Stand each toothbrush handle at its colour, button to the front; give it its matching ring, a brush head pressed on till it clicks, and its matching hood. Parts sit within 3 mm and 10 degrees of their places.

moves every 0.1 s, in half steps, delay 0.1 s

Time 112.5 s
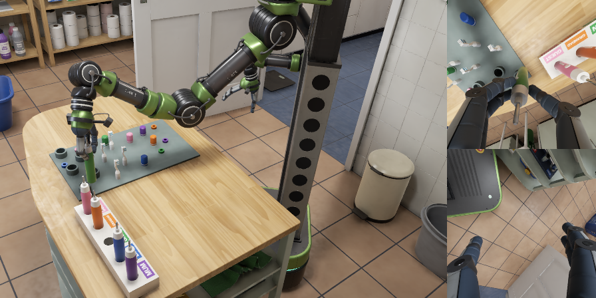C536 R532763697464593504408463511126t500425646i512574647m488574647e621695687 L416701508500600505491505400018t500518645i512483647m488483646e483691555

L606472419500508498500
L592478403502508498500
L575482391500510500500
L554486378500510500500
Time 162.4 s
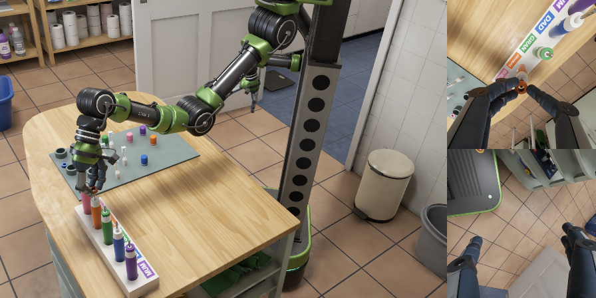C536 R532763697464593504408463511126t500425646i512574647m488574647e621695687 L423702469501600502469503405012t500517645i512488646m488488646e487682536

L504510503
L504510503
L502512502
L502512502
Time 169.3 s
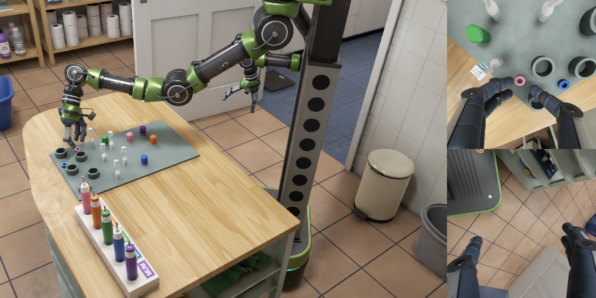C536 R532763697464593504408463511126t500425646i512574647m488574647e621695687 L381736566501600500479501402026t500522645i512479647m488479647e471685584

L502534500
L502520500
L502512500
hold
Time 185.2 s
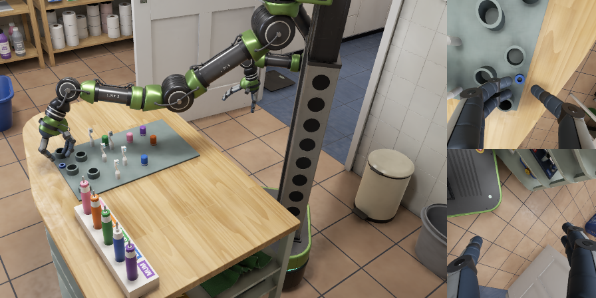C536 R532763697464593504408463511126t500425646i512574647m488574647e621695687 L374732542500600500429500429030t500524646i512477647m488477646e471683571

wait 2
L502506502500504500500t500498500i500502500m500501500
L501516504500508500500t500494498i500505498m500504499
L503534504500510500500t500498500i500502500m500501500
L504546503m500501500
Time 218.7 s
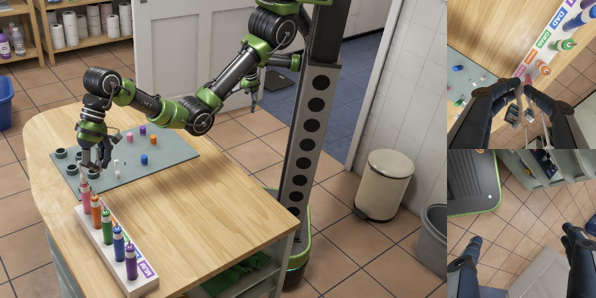C536 R532763697464593504408463511126t500425646i512574647m488574647e621695687 L424692478503600506459507409004t500510645i512490647m488489646e485680535

L495516445
L497520473
L501514490
hold
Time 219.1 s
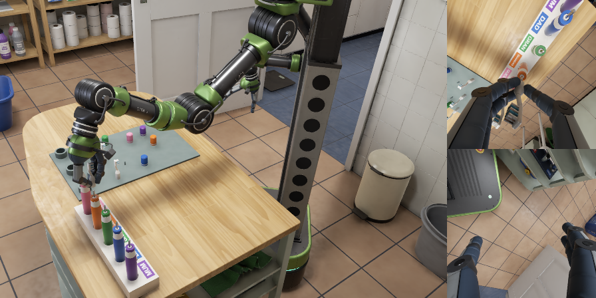C536 R532763697464593504408463511126t500425646i512574647m488574647e621695687 L422695468503600506459507409004t500510645i512490647m488489646e486677532

L502502502
L502500502500500502500
hold
hold
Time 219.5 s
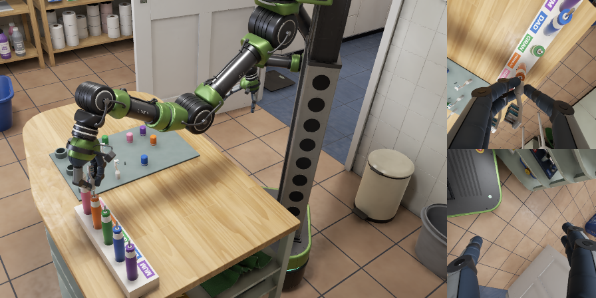C536 R532763697464593504408463511126t500425646i512574647m488574647e621695687 L422696468502600506459506409004t500510645i512490647m488489646e486678532

hold
hold
hold
L503496504
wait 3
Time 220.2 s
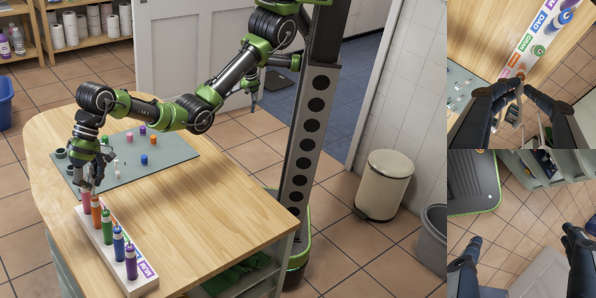C536 R532763697464593504408463511126t500425646i512574647m488574647e621695687 L422696468502600506459506409004t500510645i512490647m488489646e486678533

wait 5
Lt500491496i500509496
L502498502500498498500t500489495i500511496m500509497
L501500504t500488495
L501502504500498498500
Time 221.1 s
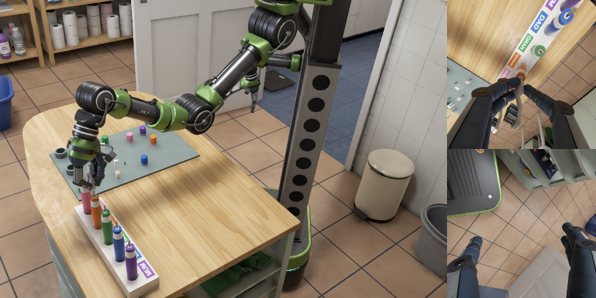C536 R532763697464593504408463511126t500425646i512574647m488574647e621695687 L422696468502600506460506409003t500510645i512490647m488489647e486678533

L501506504i500511495m500509496
L502510502
L502512502
L502512500
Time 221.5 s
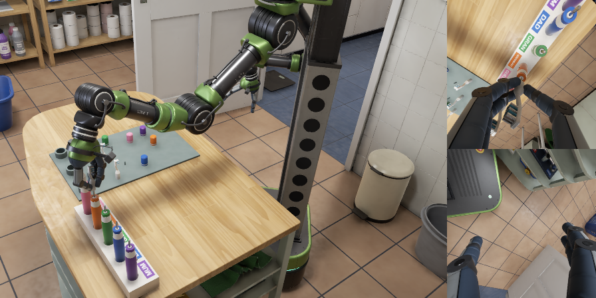C536 R532763697464593504408463511126t500425646i512574647m488574647e621695687 L422698469503600506460507408003t500510645i512490647m488490646e486679533

L504512503498500500500
L504512503496500501500
L503512504494500501500
L502510502494500503500
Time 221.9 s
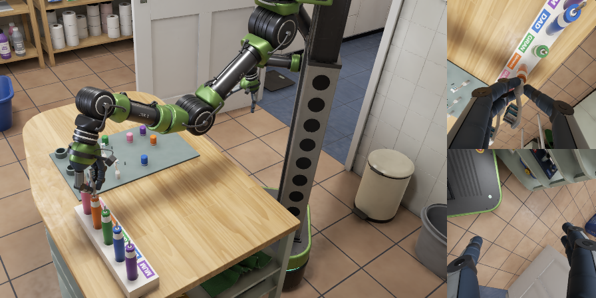C536 R532763697464593504408463511126t500425646i512574647m488574647e621695687 L422700469502600504460504408003t500510645i512490647m488490646e487680534

L503512504494500503500
L504516503
L502518502
L502518502
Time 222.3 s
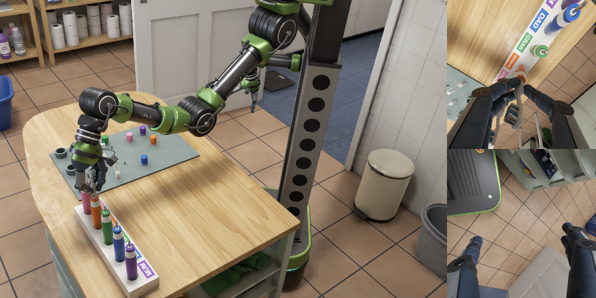C536 R532763697464593504408463511126t500425646i512574647m488574647e621695687 L423701469501600501460501408003t500510645i512491646m488490646e488682535

hold
hold
hold
L502502502t500491496i500508497m500507498
L502498502t500496498i500503499m500503499
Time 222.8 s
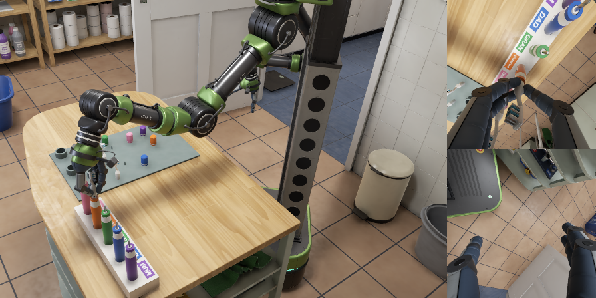C536 R532763697464593504408463511126t500425646i512574647m488574647e621695687 L422702469501600501460501408003t500510645i512490646m488490646e488683536

L502502502500500500500t500501500i500499500m500499500
L502508502t500502500i500498500m500498500
L502516502t500503500i500497500m500497500
L503524504498500502500t500504500i500496500m500496500
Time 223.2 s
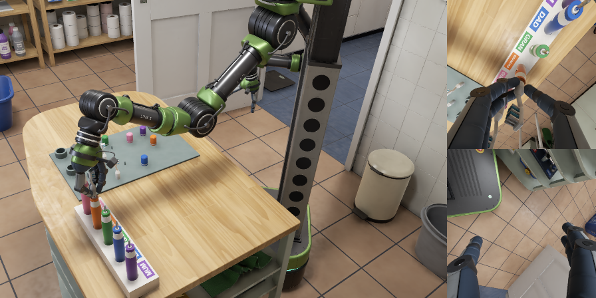C536 R532763697464593504408463511126t500425646i512574647m488574647e621695687 L422703469501600501460501408008t500513645i512488647m488487646e488683536

L503530504t500512500i500488500m500489500
L503530504t500514500i500485500m500486500
L504528503i500489500m500489500
L502524502i500494500
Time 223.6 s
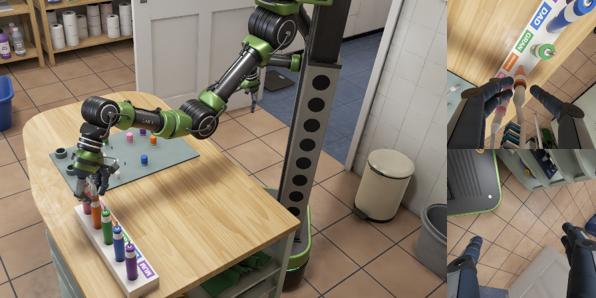C536 R532763697464593504408463511126t500425646i512574647m488574647e621695687 L423709469500600500460500408034t500526645i512475647m488475646e490686537

L502520500
L502518500t500501501
L502518502
L502524502
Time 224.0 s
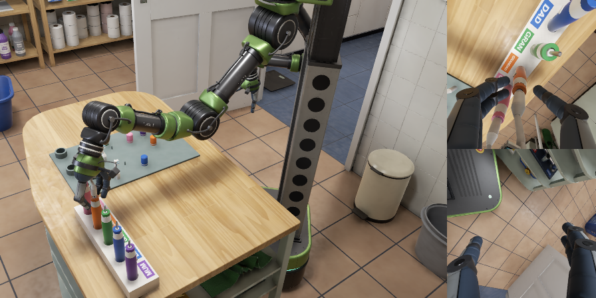C536 R532763697464593504408463511126t500425646i512574647m488574647e621695687 L422711469500600500460500408039t500528646i512473647m488473646e490687538

L502528502
L502534502
L504534503
L504534503
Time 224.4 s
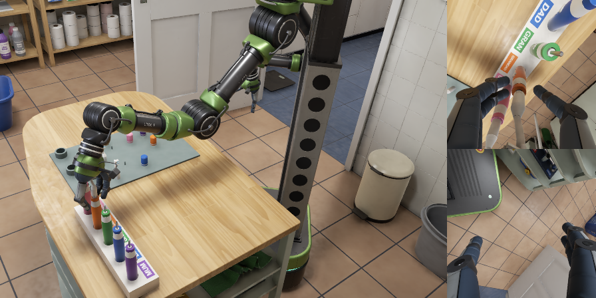C536 R532763697463593504408463511126t500425646i512574647m488574647e621695687 L422711469499600499460499408039t500528646i512473647m488473646e490687538

hold
hold
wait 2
L502536502
L502538502
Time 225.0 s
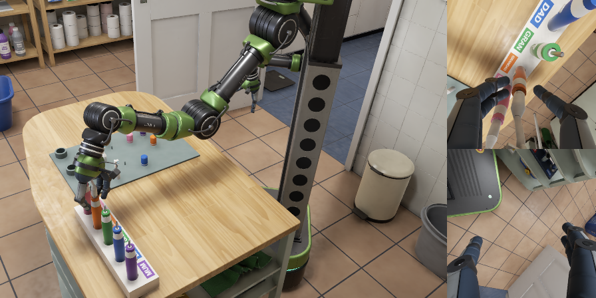C536 R532763697463593504408463511126t500425646i512574647m488574647e621695687 L422712469499600499460499408039t500528646i512473647m488473646e490687538

L502540502
L502530500
L504532503
hold
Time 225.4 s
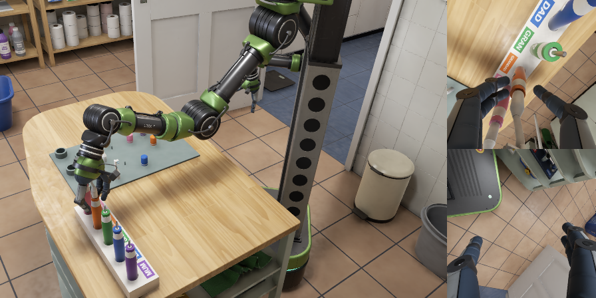C536 R532763697463593504408463511126t500425646i512574647m488574647e621695687 L422713469499600499460499408039t500528646i512473647m488473646e491687538

hold
hold
L502500502t500496500i500504500m500504500
L502466502t500496499i500503500m500502500
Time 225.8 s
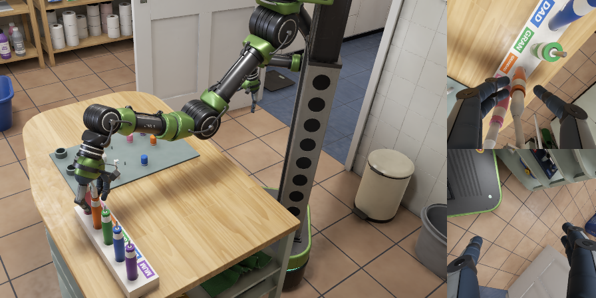C536 R532763697464593504408463511126t500425646i512574647m488574647e621695687 L422713469500600500460499408037t500527646i512473647m488473646e490687538

L500428502t500497500i500503500m500503500
L496390503t500495499i500503500m500503500
L490368513t500499500i500501500m500501500
L480364526t500501500
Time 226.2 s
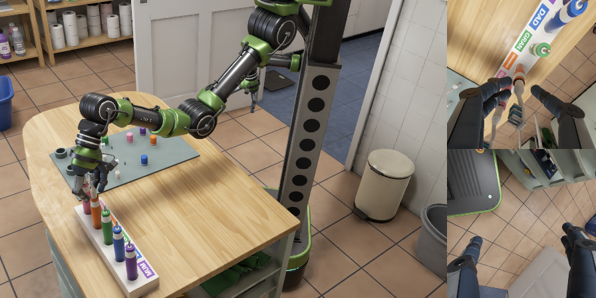C536 R532763697464593504408463511126t500425646i512574647m488574647e621696687 L421699469500600500460500408029t500523645i512477647m488477646e487682536

L462374541500498500500
L446390559
L431418580502496498500
L425442597504496499500
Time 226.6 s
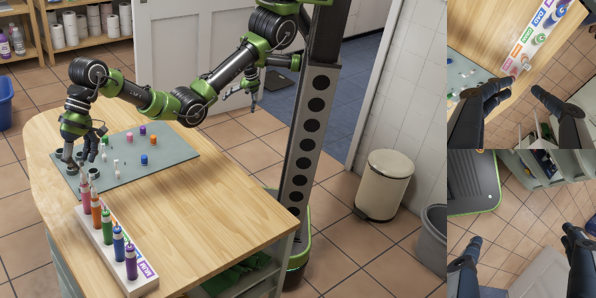C536 R532763697464593504408463511126t500425646i512574647m488574647e621695687 L413680478500600500461500408031t500525645i512477647m488476646e478672536

L427474611
L434498620502496500500
L445522626502496498500
L457538627504496499500
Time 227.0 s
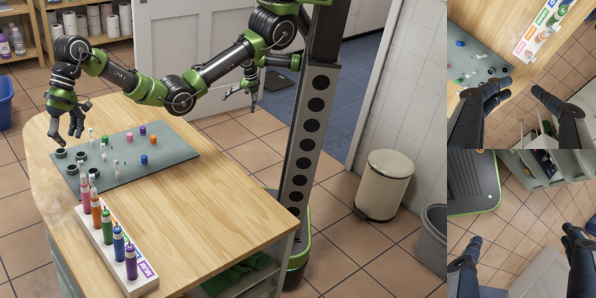C536 R532763697464593504408463511126t500425646i512574647m488574647e621695687 L400679499501600502464502407031t500525645i512477647m488476646e471670546

L471550625504496499500
L483560625
L498568623502496500500
L508572622502496500500
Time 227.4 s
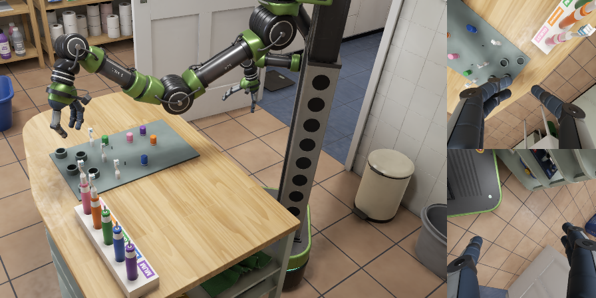C536 R532763697464593504408463511126t500425646i512574647m488574647e621695687 L397689520501600504466504406031t500525645i512477647m488476646e471678558

L519576617504496499500
L527580615
L536584608502498498500
L541586602502498498500
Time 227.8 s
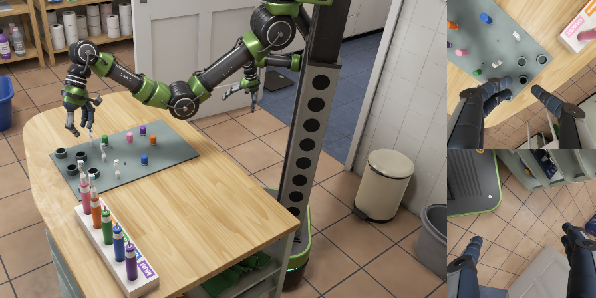C536 R532763697464593504408463511126t500425646i512574647m488574647e621695687 L401701537502600505467505406031t500525645i512477647m488476646e477690568

L541582590
L536576575502498498500
L527564554502498500500
L518550533
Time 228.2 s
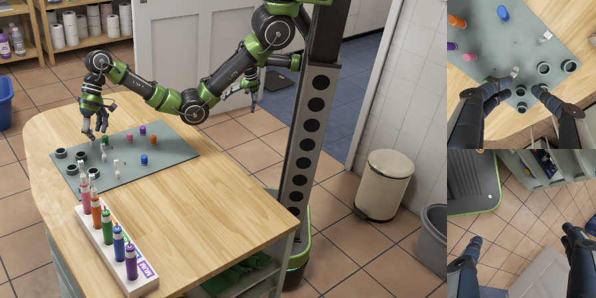C536 R532763697464593504408463511126t500425646i512574647m488574647e621695687 L407714551502600506468506405031t500525645i512477647m488476646e486699576

L510534515
L505520507
hold
hold
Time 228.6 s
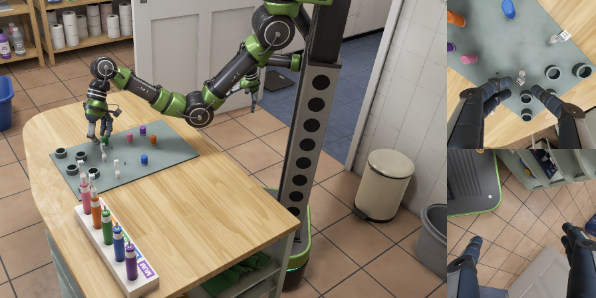C536 R532763697464593504408463511126t500425646i512574647m488574647e621695687 L408719553502600506469507405031t500525645i512477647m488476646e488701577

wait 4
L502498498
hold
hold
hold
L502510500
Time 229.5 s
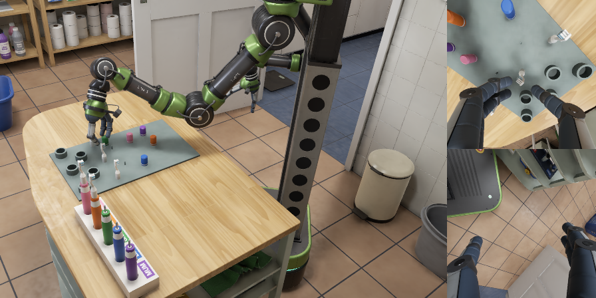C536 R532763697464593504408463511126t500425646i512574647m488574647e621695687 L408719553502600506469507405031t500525645i512477647m488476646e488701577

L502526500
L502552500
L502570500t500496500i500504500m500504500
L502580500t500495500i500505500m500505500
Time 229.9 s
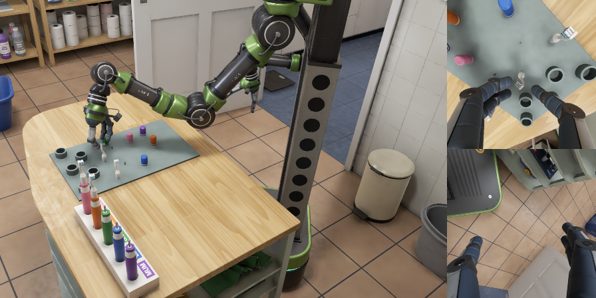C536 R532763697464593504408463511126t500425646i512574647m488574647e621695687 L408728552502600506469507405028t500523645i512478647m488478646e491703577

L502576500
L502562500t500497499i500503499
L502546500500500500500t500499500i500501500m500499500
L502528500m500501500
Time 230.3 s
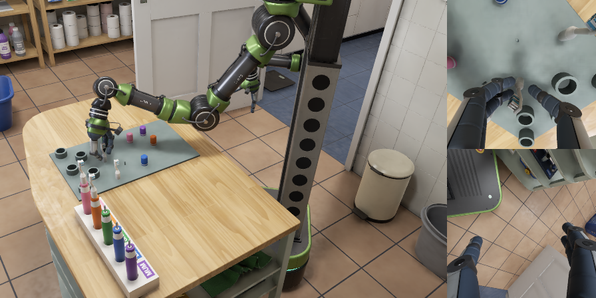C536 R532763697464593504408463511126t500425646i512574647m488574647e621695687 L407738552502600507469507405021t500519645i512482646m488481646e494705577

L504516501
L502506500m500501500
hold
hold
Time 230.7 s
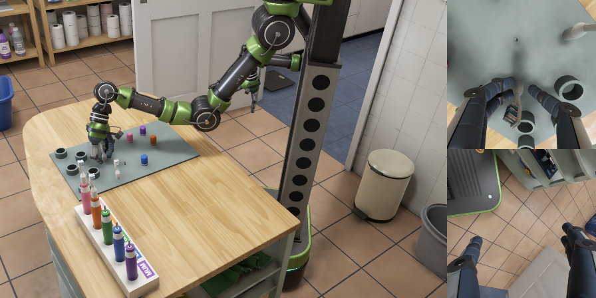C536 R532763697464593504408463511126t500425646i512574647m488574647e621695687 L408740552502600507469507405021t500519645i512482647m488481646e494705577

Lt500496500i500504500m500504500
Lt500495500i500505500
Lt500495500i500505500m500505500
Lt500495500i500505500m500505500
Lt500495500i500505500m500505500
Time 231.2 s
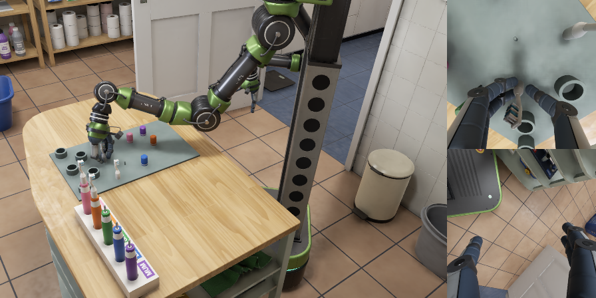C536 R532763697464593504408463511126t500425646i512574647m488574647e621695687 L408740552502600507469507405010t500514645i512487647m488486647e494705577

Lt500495500i500506500m500501500
Lt500498500i500500499m500499500
Lt500497498i500503498m500503498
Lt500494497i500506497m500507497
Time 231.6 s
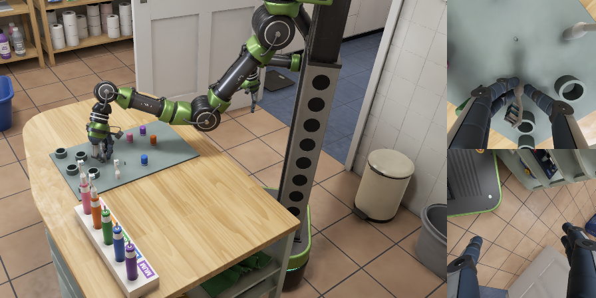C536 R532763697464593504408463511126t500425646i512574647m488574647e621695687 L407740552502600507469507405006t500511645i512488647m488487646e494705577

Lt500492496i500508497m500509497
Lt500493497m500507498
hold
hold
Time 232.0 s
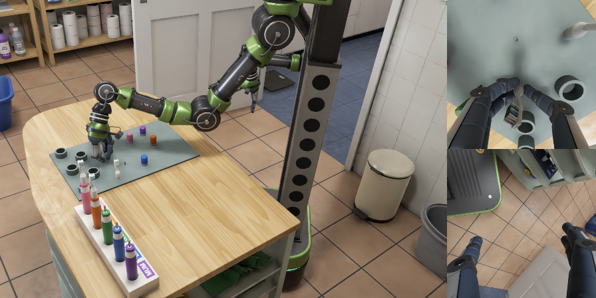C536 R532763697464593504408463511126t500425646i512574647m488574647e621695687 L408740552502600507469507405004t500510645i512489646m488488646e494705577

L502486500
L502470500
L507450493
L513436481
L526426457
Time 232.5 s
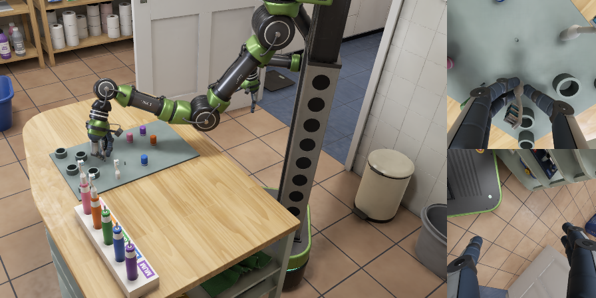C536 R532763697464593504408463511126t500425646i512574647m488574647e621695687 L408735552502600506469507405004t500510645i512489646m488489646e493705577

L539420435
L548420414
L551424404500502500500
L550428398
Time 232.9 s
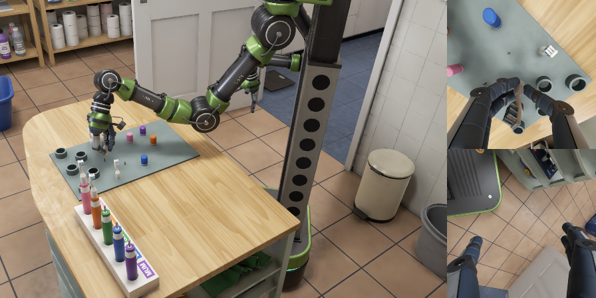C536 R532763697464593504408463511126t500425646i512574647m488574647e621695687 L414722541502600507469507405004t500510645i512489646m488489646e493704571

L550432394
L547436391
L545438389
L541440386
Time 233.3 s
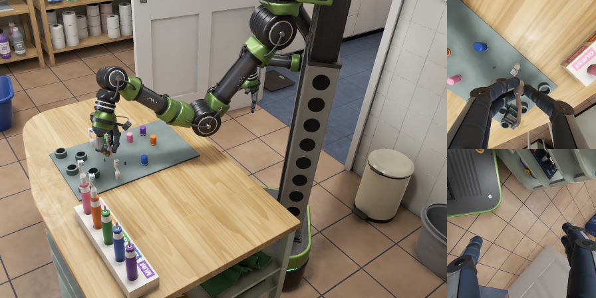C536 R532763697464593504408463511126t500425646i512574647m488574647e621695687 L422711523502600507468507406004t500510645i512489646m488489646e493701562

L539442386498502500500
L536442384
L532444383
L528448381
